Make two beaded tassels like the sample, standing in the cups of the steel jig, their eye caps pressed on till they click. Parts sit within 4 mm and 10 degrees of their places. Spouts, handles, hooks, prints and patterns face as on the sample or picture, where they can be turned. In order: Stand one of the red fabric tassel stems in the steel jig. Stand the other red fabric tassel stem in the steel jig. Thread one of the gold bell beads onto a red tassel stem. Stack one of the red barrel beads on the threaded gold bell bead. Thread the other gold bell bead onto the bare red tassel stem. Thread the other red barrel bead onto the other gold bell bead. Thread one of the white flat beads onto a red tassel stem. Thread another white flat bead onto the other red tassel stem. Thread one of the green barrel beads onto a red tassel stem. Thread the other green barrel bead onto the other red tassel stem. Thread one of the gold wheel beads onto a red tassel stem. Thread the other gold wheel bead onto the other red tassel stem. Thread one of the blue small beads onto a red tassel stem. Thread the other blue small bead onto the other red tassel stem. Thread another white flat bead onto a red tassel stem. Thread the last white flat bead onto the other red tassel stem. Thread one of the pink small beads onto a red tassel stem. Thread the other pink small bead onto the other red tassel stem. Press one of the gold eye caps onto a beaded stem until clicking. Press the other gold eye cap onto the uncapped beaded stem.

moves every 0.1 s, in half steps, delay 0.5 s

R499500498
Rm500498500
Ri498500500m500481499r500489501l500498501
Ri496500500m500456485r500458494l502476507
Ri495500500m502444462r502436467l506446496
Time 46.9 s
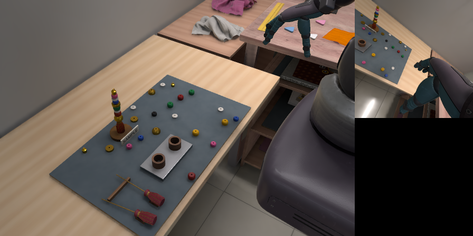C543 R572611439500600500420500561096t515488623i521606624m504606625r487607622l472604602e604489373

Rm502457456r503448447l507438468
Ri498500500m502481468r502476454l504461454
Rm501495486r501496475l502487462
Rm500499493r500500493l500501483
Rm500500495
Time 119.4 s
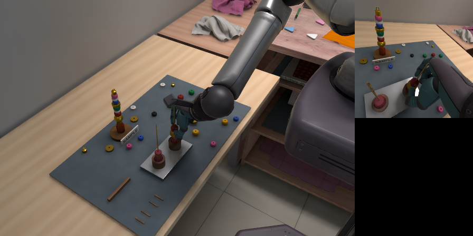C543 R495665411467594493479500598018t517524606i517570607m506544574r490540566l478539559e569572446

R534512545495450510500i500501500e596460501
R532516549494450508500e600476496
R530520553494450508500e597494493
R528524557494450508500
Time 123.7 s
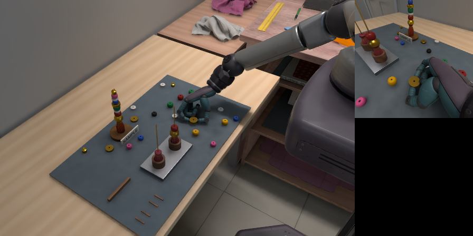C543 R510685439491582443401500515014t517526607i518566608m506544574r490540566l478539559e606591439

Rt500506499i501493498m500500497r500500497
R502498499m500500497r500500497l500500498
Rm500500497l500500498
Rt500506498i501493498m500500497r500500497l500501498
Rm500500497r500500497l501501498
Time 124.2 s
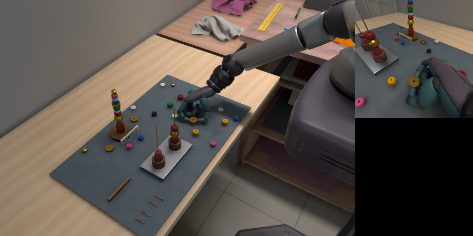C543 R510686439491582443401500515013t517527606i518565607m506544572r490540564l479539557e606591439

hold
Ri501492497m500500497r500501497l500501498
hold
R500496497
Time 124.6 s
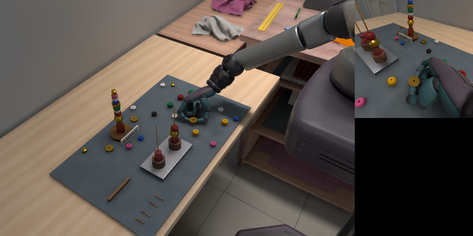C543 R510685439491582443401500515012t517528606i517565608m506544568r490540561l479540555e606591439

R500492497502498499500m500501498r500501499l500501499
R500482497504498499500
R500476497510494499500
R503476495521488497500r499501499
R505478490531482497500
R507478483540478497500
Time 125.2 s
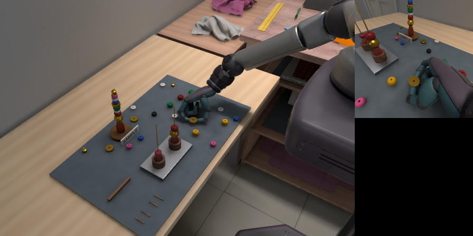C543 R510685439491582443401500515012t517528606i517565608m506544564r490541557l478541552e606591439

R507478478543476497500
R511478472544476499500
R511480467544476502500
R511480461545474503500
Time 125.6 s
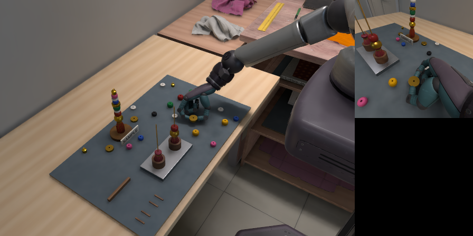C543 R510682439494586449401500511012t517528606i517565608m506545563r490542556l478542551e607585442

R513482457544474505500
R512484453545474506500
R511486448543476507500
R508486445545476509500
